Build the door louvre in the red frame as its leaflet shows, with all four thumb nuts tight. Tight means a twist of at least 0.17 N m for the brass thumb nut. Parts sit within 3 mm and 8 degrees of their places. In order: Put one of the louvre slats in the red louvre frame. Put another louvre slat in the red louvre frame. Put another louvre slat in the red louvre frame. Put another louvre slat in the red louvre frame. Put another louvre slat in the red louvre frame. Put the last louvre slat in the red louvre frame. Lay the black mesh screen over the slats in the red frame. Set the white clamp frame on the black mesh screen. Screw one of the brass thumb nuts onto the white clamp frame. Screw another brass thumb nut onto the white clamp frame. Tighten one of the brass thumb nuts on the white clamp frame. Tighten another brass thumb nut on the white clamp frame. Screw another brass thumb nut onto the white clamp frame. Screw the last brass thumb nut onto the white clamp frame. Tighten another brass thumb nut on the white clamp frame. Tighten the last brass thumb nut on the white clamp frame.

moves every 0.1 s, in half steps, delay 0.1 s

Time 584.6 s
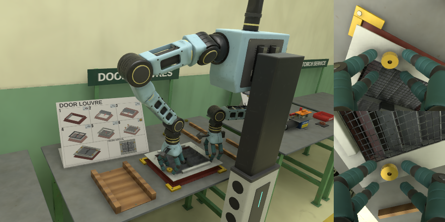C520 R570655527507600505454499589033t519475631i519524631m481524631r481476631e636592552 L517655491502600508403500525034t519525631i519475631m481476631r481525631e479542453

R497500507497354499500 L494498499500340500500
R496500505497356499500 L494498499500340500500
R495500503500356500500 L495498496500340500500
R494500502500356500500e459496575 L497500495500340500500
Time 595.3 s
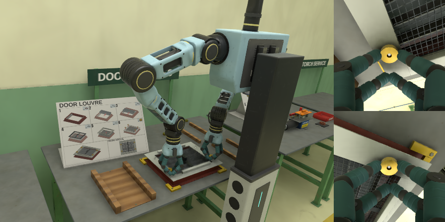C520 R566655523496600493584500445018t519483631i519517631m481507627r481495626e600578593 L517655485502600491598499520018t518517630i519483631m481494626r481506626e481545451

R494500509500584500500t500512496i500481492m500495498 L490498499501586502500i500522491m500508497r500492497
R492500513500616500500t500511496i500482493m500496498r500504498 L485498503500618500500t500486495i500521491m500507497r500493497
R492500517500636500500t500510497i500483494m500497499r500503499 L483498507500638500500t500487495i500520492m500506497
R496500519500646500500i500484494m500498499r500501500 L483498511500648500500t500488496i500520492m500506497r500494497
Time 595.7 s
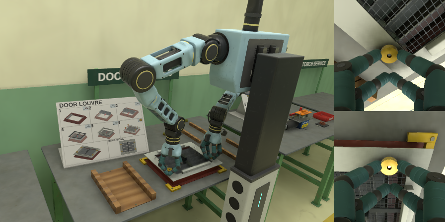C520 R564655525493600496535499406018t519483631i519517631m481507627r481495627e607583590 L514655485497600492590500457019t518517630i519483631m481494627r481506627e481545451

R500500522501648502500t500509497i500485495 L486498514500652500500i500519493m500505498r500495498
R503500522503650501500t500507498i500488496m500502501r500498501 L488498518500654500500t500489496i500518493m500504498r500496498
R509500521503650501500i500489496r500498501 L492498520500654500500
R512500521500650500500t500506498e561526450 L497498521500654500500i500517493m500503498r500497498e492496510
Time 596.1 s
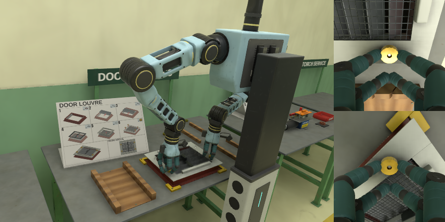C520 R564655528493600502466500406019t519483631i519518631m481509628r481493628e618588584 L512655488493600496539500408019t518517631i519482631m481494627r481506627e481545452

R517500518500650500500t500507498e558522447 L502498521500654500500t501489497m500503499
R520500516501650502500e556518444 L505498523500652500500
R522500512503650501500e555516437 L510498519500652500500
R523500506503650501500e554514433 L515500519500652500500
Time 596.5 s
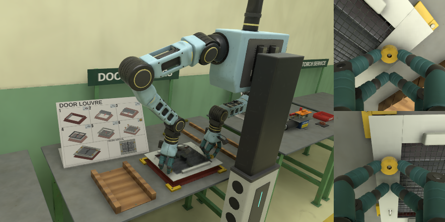C520 R567655530498600507405500470019t519483631i519518631m481509628r481492628e627592575 L512655492493600504449500414019t519517631i519482631m481493627r481506627e480544453

R524500503502650499500e551510428 L519500514500654500500t500490496i500515494m500502499r500498499
R523500499500650500500m500501500r500499500e550506426 L522498512500654500500t500491497i500515495r500499500
R523500495500650500500e546502424 L523498506500654500500i500514495m500501500
R522500490503650501500t500507498i500490497e543498421 L524498503500654500500r500499500
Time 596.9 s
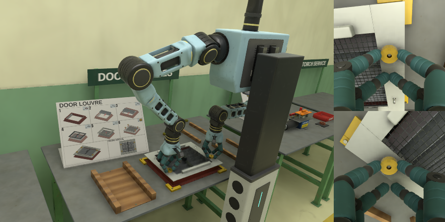C520 R570655530504600506413501549019t519482631i519517631m481510628r481492628e634593564 L515655494498600508402500480019t519517631i519482631m481493627r481507628e479544454

R520500487502650499500e538492417 L525500498500652500500t500492497
R516500485502650499500i500489497m500499500r500501500e535488415 L524500493500652500500i500514495m500500499
R512500482502650499500t500508497i500489496e529484414 L521500488499652498500
R508500480502650499500e525480411 L519498485499654498500
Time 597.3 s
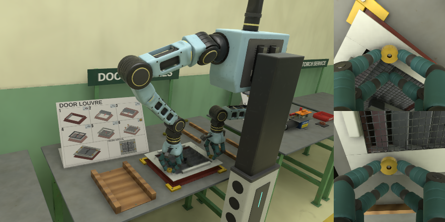C520 R572655528508600502467501594019t518482632i519517631m481510628r481492628e640591551 L519655493504600507413500550019t519518631i519482631m481492627r481507628e478544456

R504500478502650499500e521474412 L517498482500654500500t500491497i500514495m500502500r500498499
R500500478502650499500t500508498i500490497r500499500e516470412 L513498480500652500500t500490497i500516494m500503499r500497499
R495500482502646499500e510468414 L507500478500650500500t500489496m500504498r500497498
R493500483500638500500t500506498i500492497r500500499e506466419 L503500479500642500500t500492498i500512496m500503499r500498499
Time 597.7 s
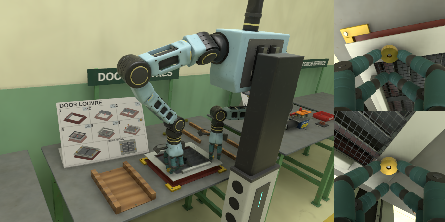C520 R572655524507600495554500584019t518482632i519517631m481509628r481492628e643587537 L521655490509600501488500599019t519518631i519483631m481493627r481506627e477543457

R494500487500612500500t500502499i500497499r500501500e503470436 L501498483500616500500t500497499i500504499m500501500r500499500
R494500492500584500500t500499500i500501500m500501500r500499500 L499498488500586500500t500501500i500499500m500498500r500501500
R497500495500550500500t500497500i500503500m500504500r500497501 L500498493498550501500t500503500i500497500m500496501r500503501
Rt500495499i500506500m500506500r500494500 Lt500504500i500495500m500494501r500505501
